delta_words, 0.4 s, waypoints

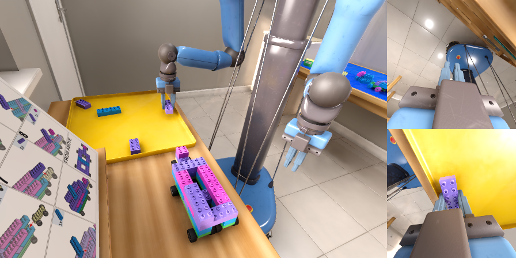R -84 427 787, -1 100 0, -97 -1 -25, 31. L 304 378 403, 0 100 0, -73 0 69, 12. Base. Camera 472, 4 57 82, 100 -7 0

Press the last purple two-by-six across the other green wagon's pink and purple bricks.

R right 53 up 39 near 143 ccw 2 close 30 L right 0 B500500500
